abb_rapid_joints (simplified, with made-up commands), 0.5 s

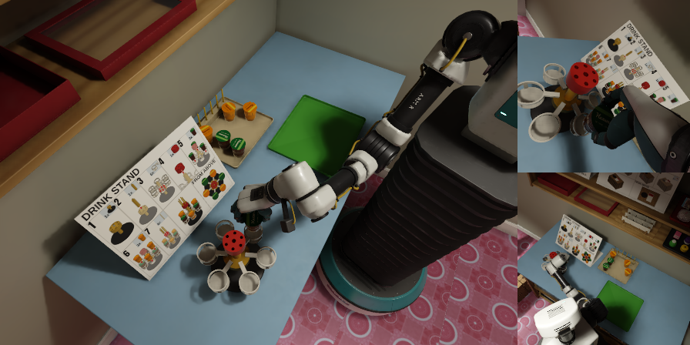R joints 26 4 85 -23 -85 44, 546 -333 976, -1 0 -100, 67 -75 0, 45, tips 15 14 124, 24 74 126, 6 75 126, -11 43 56, -22 42 51. Torso joints 459. Base. Camera 773 -82 1745, -38 -38 -84, -71 70 0
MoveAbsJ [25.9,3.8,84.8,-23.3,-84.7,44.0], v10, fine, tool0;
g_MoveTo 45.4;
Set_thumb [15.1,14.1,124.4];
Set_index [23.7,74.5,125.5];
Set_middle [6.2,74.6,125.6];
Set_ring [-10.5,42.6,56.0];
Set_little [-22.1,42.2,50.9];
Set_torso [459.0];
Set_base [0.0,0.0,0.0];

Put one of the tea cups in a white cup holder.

MoveAbsJ [26.0,3.2,82.9,-23.5,-82.4,44.0], v30, fine, tool0;
g_MoveTo 31.0;
Set_thumb [15.4,30.3,122.3];
Set_index [22.8,67.2,124.5];
Set_middle [6.1,66.1,123.5];
Set_ring [-10.3,42.4,56.2];
Set_little [-21.5,41.8,51.0];
Set_base [0.1,0.0,0.0];
